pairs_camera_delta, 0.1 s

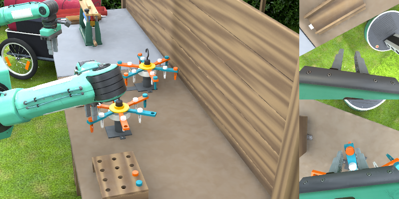R -237 67 1707, 0 87 50, -69 -36 63, 32. L -461 -234 2011, 0 87 49, -37 45 -81, 28. Base. Camera 1038, 1 -87 -49

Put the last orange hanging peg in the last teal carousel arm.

R: position x=+11 y=-9 z=-24 rotation rx=+0.0 ry=-3.2 rz=-2.0 grip=+3 | L: position x=-1 y=+0 z=+0 | base forward=+0 left=+0 turn_left=+0.0
